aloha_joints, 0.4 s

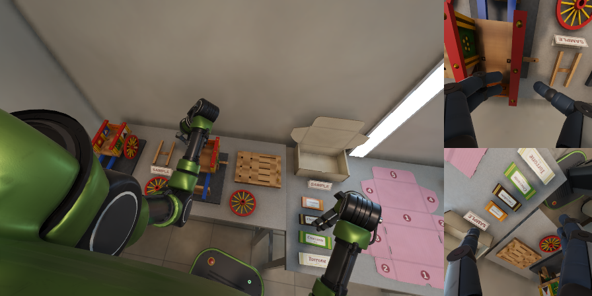R joints 1 -12 126 -13 -75 -155, 442 -239 1041, 3 7 -100, -90 43 0, 126, tips 0 -75 145, 12 74 146, -12 74 147. L joints 9 12 94 -42 -107 -96, 511 364 1013, -1 0 -100, -27 96 1, 47, tips 0 33 134, 12 -31 135, -12 -32 135. Torso joints 794. Base. Head 25 57. Camera 97 30 1786, 49 23 -84, 42 -91 0
[0.165, 0.218, 1.637, -0.735, -1.867, -1.682, 0.37, 0.000, 0.033, 0.134, 0.012, -0.031, 0.135, -0.012, -0.032, 0.135, 0.017, -0.207, 2.193, -0.220, -1.316, -2.698, 1.00, 0.000, -0.075, 0.145, 0.012, 0.074, 0.146, -0.012, 0.074, 0.147, 0.794, 0.000, 0.000, 0.000, 0.434, 1.000]

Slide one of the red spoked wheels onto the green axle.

[0.332, 0.151, 1.807, -0.783, -1.930, -2.005, 0.99, 0.000, 0.073, 0.146, 0.012, -0.072, 0.147, -0.012, -0.073, 0.147, 0.016, -0.207, 2.193, -0.221, -1.317, -2.698, 1.00, 0.000, -0.075, 0.145, 0.012, 0.074, 0.146, -0.012, 0.074, 0.147, 0.794, 0.000, 0.000, 0.000, 0.433, 1.000]
